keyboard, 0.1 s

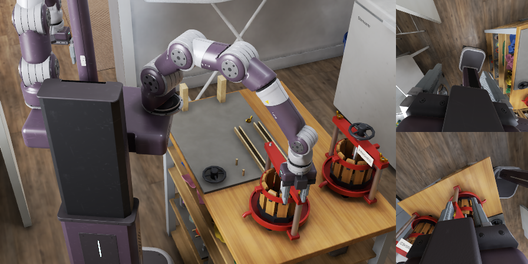R 291 1175 1107, 1 100 0, -99 1 -12, 44. L -496 1068 1691, 0 100 0, 100 0 -8, 94. Base. Camera 1408, 0 64 77, 100 -1 0

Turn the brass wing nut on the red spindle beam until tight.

R> a6 w8 q2 x1
